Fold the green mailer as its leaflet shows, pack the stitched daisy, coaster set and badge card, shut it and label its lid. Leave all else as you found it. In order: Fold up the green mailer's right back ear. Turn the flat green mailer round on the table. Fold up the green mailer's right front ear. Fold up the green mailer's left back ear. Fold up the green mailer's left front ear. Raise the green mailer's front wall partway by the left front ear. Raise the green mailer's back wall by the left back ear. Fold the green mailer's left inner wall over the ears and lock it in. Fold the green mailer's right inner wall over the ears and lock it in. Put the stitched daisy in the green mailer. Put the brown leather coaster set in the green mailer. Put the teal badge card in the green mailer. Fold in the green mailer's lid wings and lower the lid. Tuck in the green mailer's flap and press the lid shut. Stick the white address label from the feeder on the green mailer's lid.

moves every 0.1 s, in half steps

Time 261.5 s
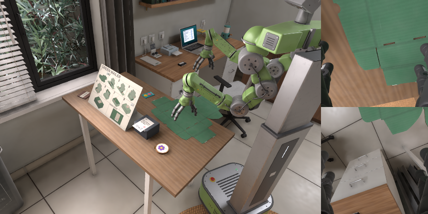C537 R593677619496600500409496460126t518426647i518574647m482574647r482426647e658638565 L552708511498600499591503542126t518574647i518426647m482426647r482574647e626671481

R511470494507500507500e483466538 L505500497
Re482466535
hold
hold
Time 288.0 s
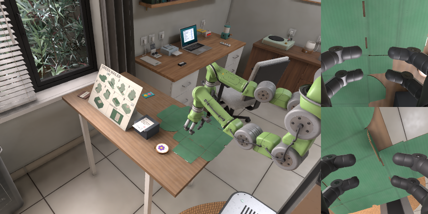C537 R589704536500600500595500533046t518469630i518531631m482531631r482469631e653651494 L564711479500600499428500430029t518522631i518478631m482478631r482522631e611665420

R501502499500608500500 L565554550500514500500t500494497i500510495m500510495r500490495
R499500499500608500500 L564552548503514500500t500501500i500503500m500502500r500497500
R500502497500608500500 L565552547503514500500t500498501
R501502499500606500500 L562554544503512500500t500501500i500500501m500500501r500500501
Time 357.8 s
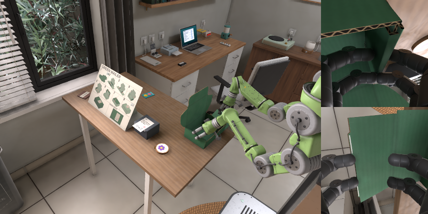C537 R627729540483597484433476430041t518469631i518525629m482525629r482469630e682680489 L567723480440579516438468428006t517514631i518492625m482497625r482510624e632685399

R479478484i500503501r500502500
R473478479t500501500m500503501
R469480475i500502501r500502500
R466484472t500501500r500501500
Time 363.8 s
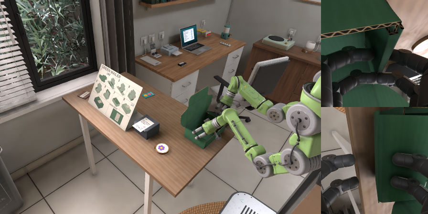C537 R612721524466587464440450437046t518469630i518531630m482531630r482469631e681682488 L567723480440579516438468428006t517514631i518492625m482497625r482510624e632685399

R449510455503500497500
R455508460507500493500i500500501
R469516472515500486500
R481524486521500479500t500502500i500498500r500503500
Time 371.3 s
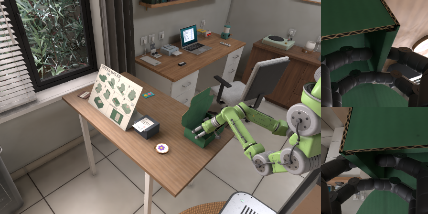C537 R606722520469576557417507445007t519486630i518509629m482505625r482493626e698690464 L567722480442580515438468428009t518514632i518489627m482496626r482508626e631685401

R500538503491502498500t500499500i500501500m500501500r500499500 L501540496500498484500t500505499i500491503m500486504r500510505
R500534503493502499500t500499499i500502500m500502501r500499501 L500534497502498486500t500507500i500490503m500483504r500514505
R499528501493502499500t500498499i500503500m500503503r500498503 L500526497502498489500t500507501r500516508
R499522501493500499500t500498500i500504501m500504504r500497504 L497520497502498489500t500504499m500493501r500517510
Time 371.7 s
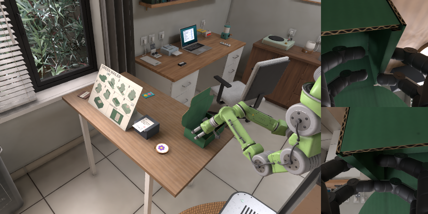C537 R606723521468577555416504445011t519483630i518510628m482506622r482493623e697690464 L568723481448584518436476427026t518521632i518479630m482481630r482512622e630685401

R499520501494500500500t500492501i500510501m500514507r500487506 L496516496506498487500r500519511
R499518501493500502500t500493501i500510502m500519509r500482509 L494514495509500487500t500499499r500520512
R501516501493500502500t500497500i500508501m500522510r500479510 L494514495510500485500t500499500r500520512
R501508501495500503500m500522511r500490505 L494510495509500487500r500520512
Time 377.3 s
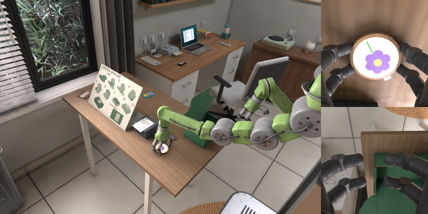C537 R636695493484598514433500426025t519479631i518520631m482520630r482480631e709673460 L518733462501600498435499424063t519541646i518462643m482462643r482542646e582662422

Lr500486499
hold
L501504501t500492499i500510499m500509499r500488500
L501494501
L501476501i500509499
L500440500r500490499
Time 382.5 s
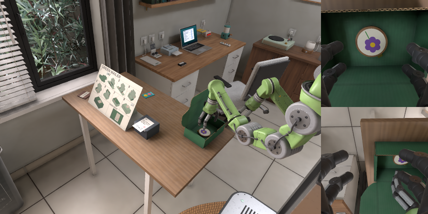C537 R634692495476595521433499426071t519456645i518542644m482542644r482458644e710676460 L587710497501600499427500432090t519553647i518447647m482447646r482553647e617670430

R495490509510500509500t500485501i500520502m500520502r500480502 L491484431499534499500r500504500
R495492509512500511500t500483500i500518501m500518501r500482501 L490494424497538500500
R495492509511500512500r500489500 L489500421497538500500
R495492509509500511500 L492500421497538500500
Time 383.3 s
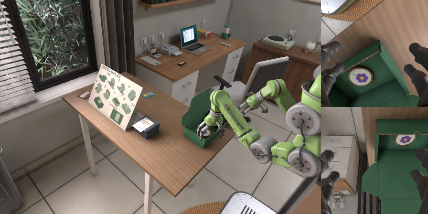C537 R631686500461586534433500425116t519434647i518566647m482566647r482435647e713680459 L583706463500600498401500483098t519557647i518444647m482444646r482557647e625669405

L491500420497538500500
R499500501503500503500 L491500425497536500500
Re495498503 L496502454497524500500e519464469
hold
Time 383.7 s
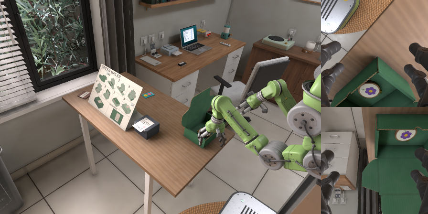C537 R630685501459584536433500425116t519434647i518566647m482566647r482435647e714681459 L582706451500600498400500504098t519557647i518444647m482444646r482557647e630666396

L499504499
L500504500500500500500
hold
L501504499
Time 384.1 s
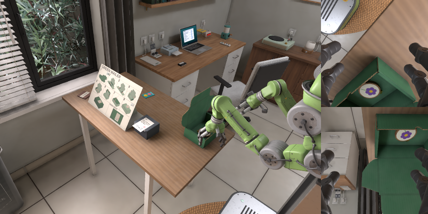C537 R630685501460584536433500425116t519434647i518566647m482566647r482435647e714681459 L582706451500600498400500504098t519557647i518444647m482444646r482557647e630665396

hold
hold
B500502500
B500506499
R501504499 B501512498
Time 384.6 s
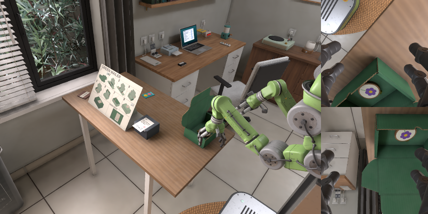C537 R630685501460584536433500425116t519434647i518566647m482566647r482435647e713681458 L581706450500600497400500504098t519557647i518444647m482444646r482557647e629665395

B501519498
B501526497
B501533496
B502539495
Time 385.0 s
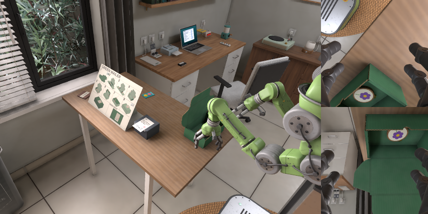C537 R624685494460584536433500426116t519434647i518566647m482566647r482435647e706681450 L575706444499600497400500505098t519557647i518444647m482444646r482557647e622665388

B502544495
B502549494
B503554493
B503557493
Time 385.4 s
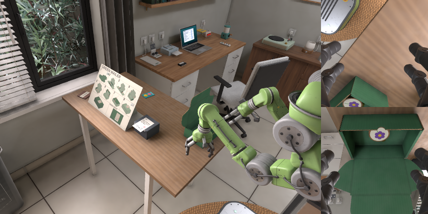C537 R613685482460584537432500427116t519434647i518566647m482566647r482435647e693681435 L563706433499600497400500507098t519557647i518444647m482444646r482557647e607665374

B503561493
B503564492
B503566492
B503567492
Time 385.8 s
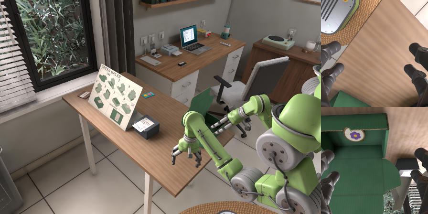C537 R595685465461584538430500429116t519434647i518566647m482566647r482435647e674681416 L545706417499600498400500509098t519557647i518444647m482444646r482557647e587665357

B503569492
B504568491
B504568491
B503566492
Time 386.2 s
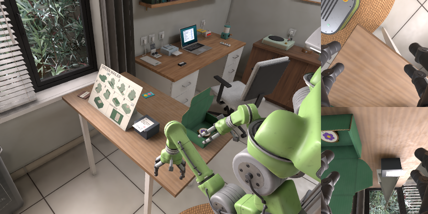C537 R574685444462584539428500431116t519434647i518566647m482566647r482435647e654681396 L521706398499600498401500512098t519557647i518444647m482444646r482557647e565665339

B503564492
B503562492
B503558493
B502555494
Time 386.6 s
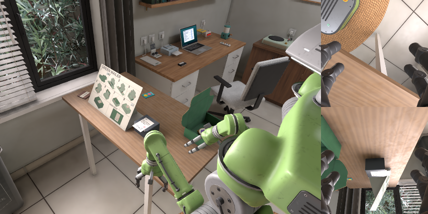C537 R556685428463584540426500432116t519434647i518566647m482566647r482435647e635681378 L502706383499600498401500514098t519557647i518444647m482444646r482557647e545665323

B502550494
B502546494
B502540495
B502534496
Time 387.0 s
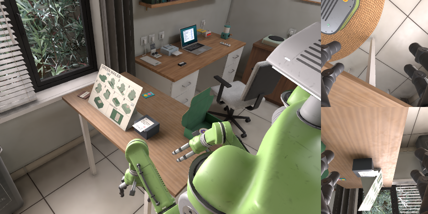C537 R542685416464584541425500434116t519434647i518566647m482566647r482435647e620681365 L488706372500600498401500515098t519557647i518444647m482444646r482557647e530665311

B501528497
B501521497
B501515498
B501508499
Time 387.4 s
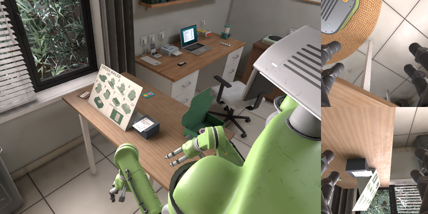C537 R535685410464584541425500434116t519434647i518566647m482566647r482435647e613681358 L481706366500600498401500516098t519557647i518444647m482444646r482557647e522665306

B501504499
B504507497
B509514493
B514523489
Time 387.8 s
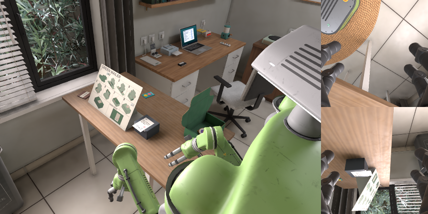C537 R534685410464584541424500435116t519434647i518566647m482566647r482435647e610681357 L479705367499600498402499517098t519557647i518444647m482444646r482557647e518665305

B518530485
B522537482
B526543479
B530548477
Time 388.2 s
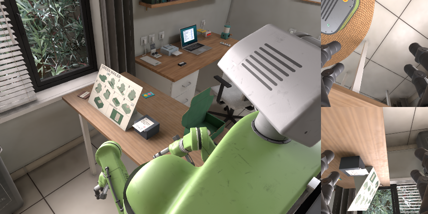C537 R520685409467584543421500439116t519434647i518566647m482566647r482435647e594681352 L464706369499600498403500522098t519557647i518444647m482444646r482557647e501665306

B533552475
B535556473
B536559471
B538560470
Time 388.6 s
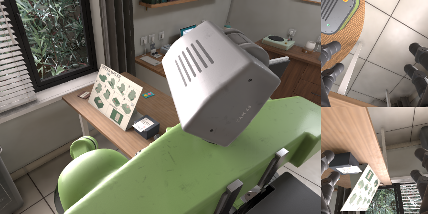C537 R501685409470584545416500445116t519434647i518566647m482566647r482435647e570681347 L441706374499600498405500530098t519557647i518444647m482444646r482557647e473665308

B538561470
B538560471
B536558472
B535556473
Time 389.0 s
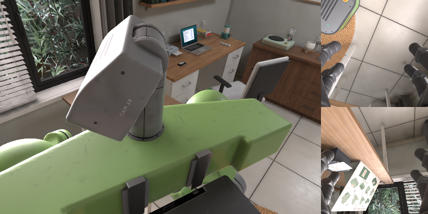C537 R478685412475584548412500453116t519434647i518566647m482566647r482435647e543681343 L415706381499600498408500538098t519557647i518444647m482444646r482557647e443665313

B533553475
B531549476
B529543478
B524535483
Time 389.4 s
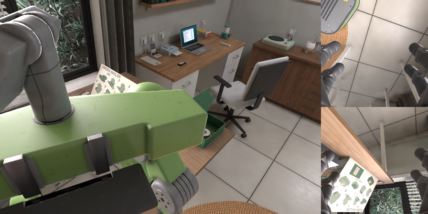C537 R456685415480585549409502459116t519434647i518566647m482566647r482435647e525680336 L392707390501600498410502545098t519557647i518444647m482444646r482557647e420664314

R548506491 B519528487
R541506499 B513522490
R526498510504500504500 B508515493
R506504524 B502506498
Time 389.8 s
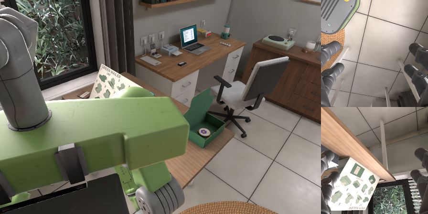C537 R455683412479583552407500463116t519434647i518566647m482566647r482435647e513680334 L389704389498600500412498548098t519557647i518444647m482444646r482557647e408664320

R497524540 B503503498
B509507491
R510514522 B518514481
R513508506 B527522470
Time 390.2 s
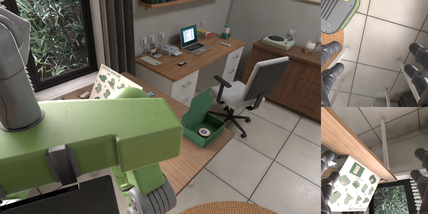C537 R451685419481584551406501465116t519434647i518566647m482566647r482435647e506681339 L385706398498600498413500550098t519557647i518444647m482444646r482557647e403664328

B534529462
B541534456
R507512514 B547537450
B552539446
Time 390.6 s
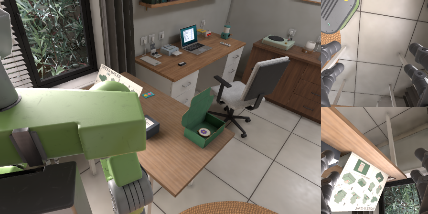C537 R446686431488584553403500477116t519434647i518566647m482566647r482435647e490681345 L378706418498600498420500560098t519557647i518444647m482444646r482557647e387664345

R510504495499500499500 B555541444
B555542444
B554541443
R493498475503498500500 B551539445
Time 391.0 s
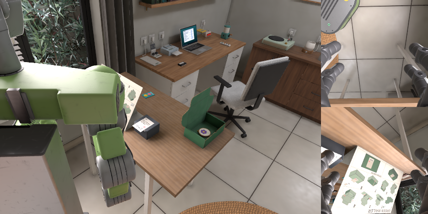C537 R444686450497585553400500494116t519434647i518566647m482566647r482435647e473680353 L373706448498600498432500573098t519557647i518444647m482444646r482557647e368663368

R489500479 B547537449
R492502491 B541532456
R495502512 B535526463
R493510532497500500500 B530522468
